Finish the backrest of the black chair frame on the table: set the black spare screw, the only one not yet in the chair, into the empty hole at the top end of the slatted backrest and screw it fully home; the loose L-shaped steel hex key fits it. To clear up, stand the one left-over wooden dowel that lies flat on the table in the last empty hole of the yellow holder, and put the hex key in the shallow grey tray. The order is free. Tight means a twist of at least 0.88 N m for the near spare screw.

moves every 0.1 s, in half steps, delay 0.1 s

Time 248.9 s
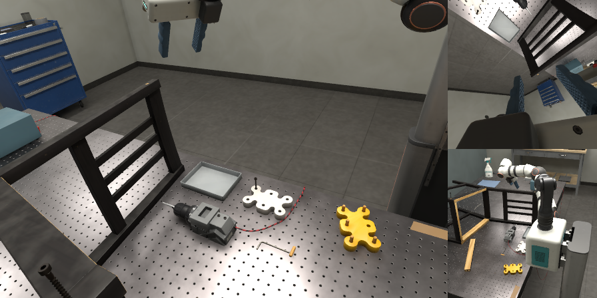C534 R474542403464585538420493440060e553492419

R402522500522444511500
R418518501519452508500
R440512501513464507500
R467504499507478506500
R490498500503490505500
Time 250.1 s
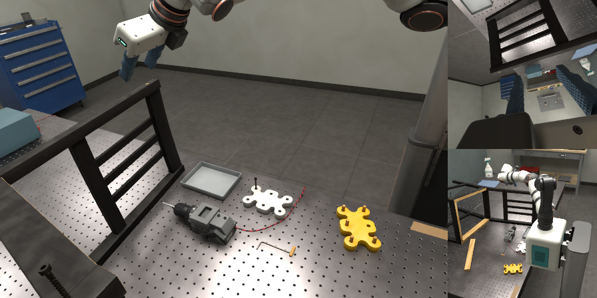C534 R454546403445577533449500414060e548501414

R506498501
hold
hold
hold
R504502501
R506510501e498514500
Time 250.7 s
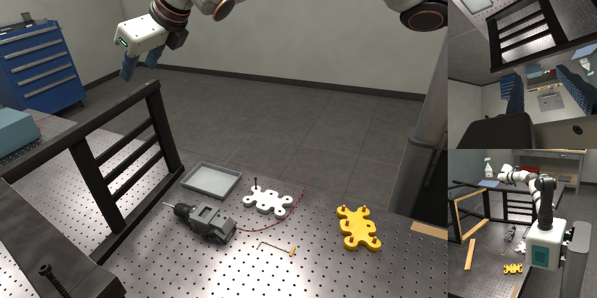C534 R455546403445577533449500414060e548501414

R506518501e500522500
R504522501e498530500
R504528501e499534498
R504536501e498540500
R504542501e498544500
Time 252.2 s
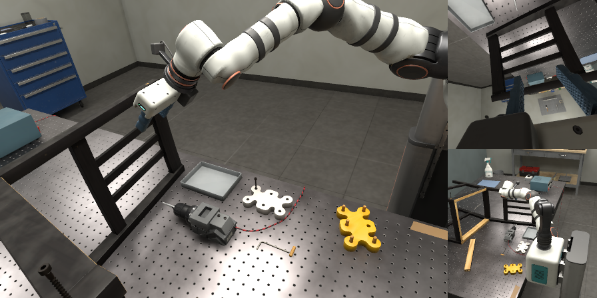C534 R455578403445577533449500414060e548531414

R504536501e500542500
R504540501e498544500
R504540501e499544498
R504538501e499542498
R504536499e500540500
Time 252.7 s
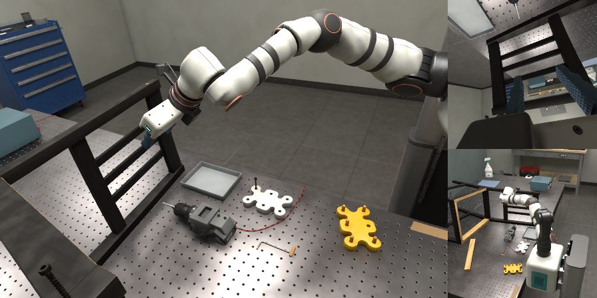C534 R455589403445577533449500414060e548542414

R504536499e500540500
R504536501e498542500
R504536501e498542500
R504536501e500542500
R504538501e498542500
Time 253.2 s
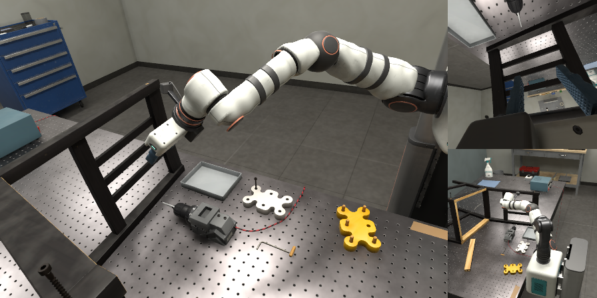C534 R455599403445577533449500414060e548551414

R504538501e498542500
R504540501e498542500
R504538501e498542500
R504538501e498542500
R502538500e498542500
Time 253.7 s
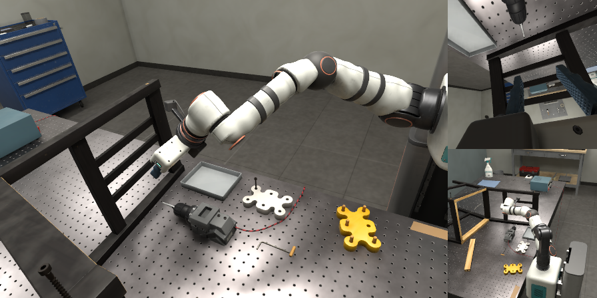C534 R455610403445577533449500414060e548562414

R502534500e499540498
R504534501e500540500
R504538501e500542500
R504540501e498542500
R504538501e498540500
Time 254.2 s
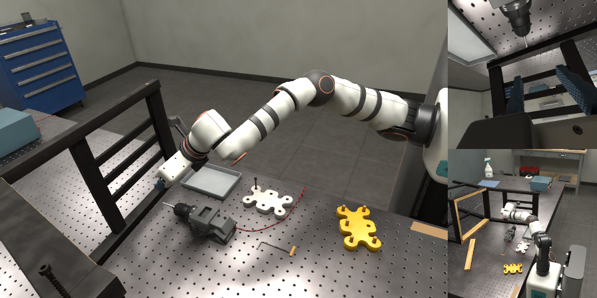C534 R455620403445577533449500414060e548572414

R504536501e500540500
R504536501e498542500
R502536500e499542498
R502532500e499540498
R504528501e500538498
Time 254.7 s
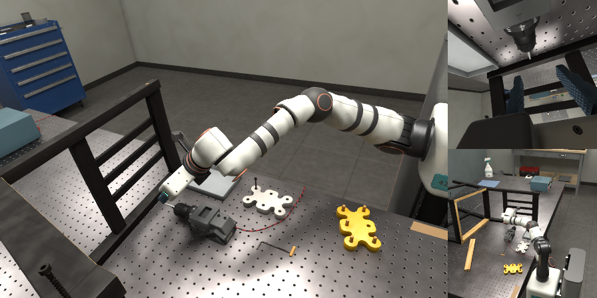C534 R455631403445577533449500414060e548583414

R504520501e500532498
R504512501e500522498
hold
hold
hold
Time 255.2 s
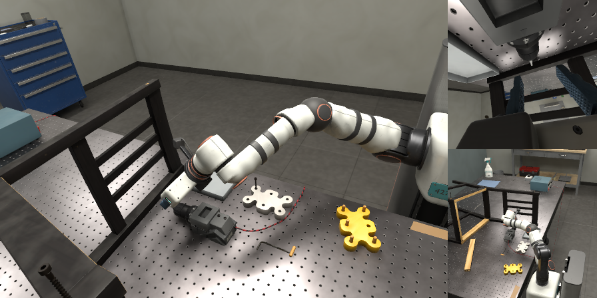C534 R455635403445577533449500414060e548590414

hold
R511506515499500498494
R523510534496500493484
R532514548494500490500
R538516556494500490487
R540518558494500488500
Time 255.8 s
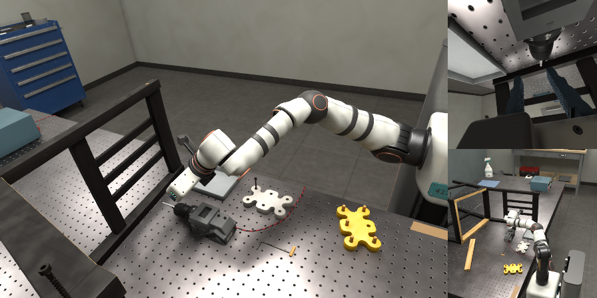C534 R460637411449580530449500414039e548590431

R537518554494502488495
R529514542496502491500
R522510528497500493500
R515506516499502496500
R506504508
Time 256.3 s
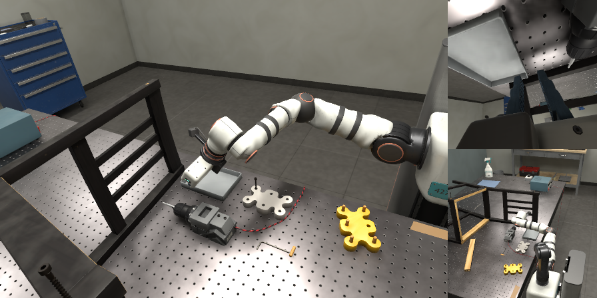C534 R467641422455585525450499414029e548604447

hold
hold
hold
R502516500500500500492
R500534498500500500491
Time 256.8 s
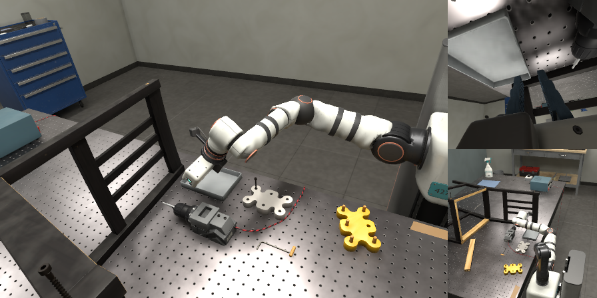C534 R467641423456586526449500414029e548605447

R499538498
R499530496
R499520494
R498512491
hold
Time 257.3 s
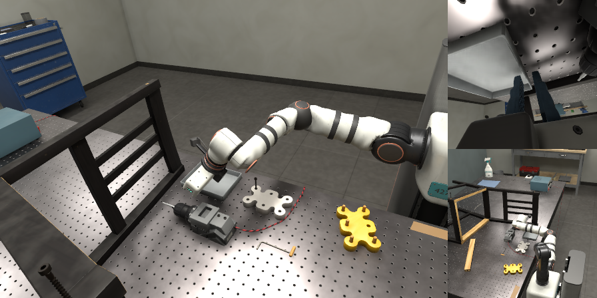C534 R466650422456586527449500414020e547607446

hold
hold
R502498499500498500481
hold
R502498500500500500500
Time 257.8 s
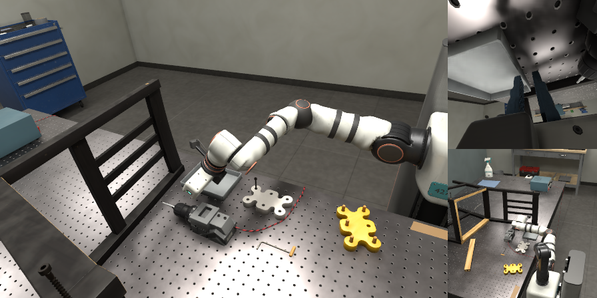C534 R466650421456586526449500414013e547606446

hold
hold
hold
R518500492500502500500
R531500482500506500500
